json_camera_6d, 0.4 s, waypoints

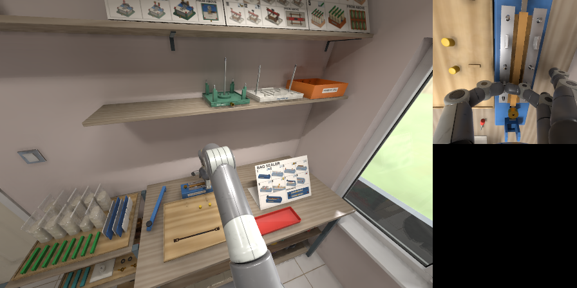R -71 297 1056, -2 83 56, -28 -54 79, 0, tips 0 -13 157, 30 97 176, 0 9 160, -30 94 176. Base. Camera 886, 0 -85 -53
{"arm": {"position": [-0.071, 0.297, 1.056], "rotation": [-0.960, 0.138, -0.245, -0.280, -0.541, 0.793], "gripper": 0.000, "thumb": [0.000, -0.013, 0.157], "index": [0.030, 0.097, 0.176], "middle": [0.000, 0.009, 0.160], "ring": [-0.030, 0.094, 0.176]}, "base": [0.000, 0.000, 0.000]}

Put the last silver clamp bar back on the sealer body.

{"arm": {"position": [-0.071, 0.297, 1.056], "rotation": [-0.959, 0.145, -0.245, -0.284, -0.539, 0.793], "gripper": 0.008, "thumb": [0.000, -0.018, 0.156], "index": [0.030, 0.097, 0.176], "middle": [0.000, 0.013, 0.159], "ring": [-0.030, 0.095, 0.176]}, "base": [0.000, 0.000, 0.000]}
